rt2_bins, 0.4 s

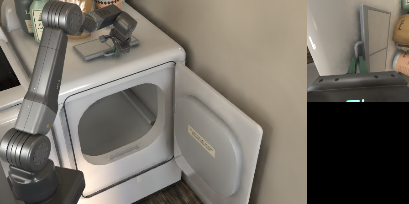R 758 -61 984, 37 38 -85, 60 60 53, 9. Camera -696 -630 1933, 75 21 -63, 25 -97 -2

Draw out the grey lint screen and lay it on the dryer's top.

0 127 127 130 128 128 128 204
